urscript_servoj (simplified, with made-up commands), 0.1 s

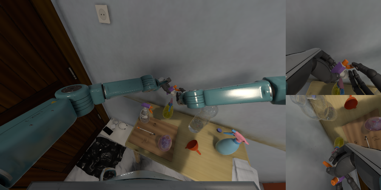R joints 98 44 -123 118 29 -63 -77, 531 -230 331, 99 -6 -14, -14 2 -99, 18, tips 16 30 124, 24 64 125, 7 63 125. L joints 74 3 -88 71 39 -39 102, 550 -166 333, 0 -69 -72, -100 0 1, 17, tips 13 -28 125, 21 -60 125, 3 -60 126. Torso joints 485. Base. Head 0 46. Camera 104 0 744, 70 0 -72, 0 -100 0
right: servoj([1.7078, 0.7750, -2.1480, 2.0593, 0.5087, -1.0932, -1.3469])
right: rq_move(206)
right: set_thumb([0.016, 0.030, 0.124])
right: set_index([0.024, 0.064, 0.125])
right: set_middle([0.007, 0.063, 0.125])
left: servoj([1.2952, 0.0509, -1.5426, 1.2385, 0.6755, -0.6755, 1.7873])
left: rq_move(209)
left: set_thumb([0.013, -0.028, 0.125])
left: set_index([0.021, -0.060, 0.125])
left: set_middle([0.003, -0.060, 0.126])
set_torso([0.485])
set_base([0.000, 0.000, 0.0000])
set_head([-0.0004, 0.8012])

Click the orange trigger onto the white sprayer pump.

right: servoj([1.6901, 0.8230, -2.1338, 2.1364, 0.4546, -1.1002, -1.2897])
left: servoj([1.2952, 0.0508, -1.5426, 1.2371, 0.6767, -0.6743, 1.7865])
left: rq_move(249)
left: set_thumb([0.014, -0.049, 0.118])
left: set_index([0.020, -0.049, 0.121])
left: set_middle([0.004, -0.052, 0.122])
set_base([0.000, 0.000, -0.0001])
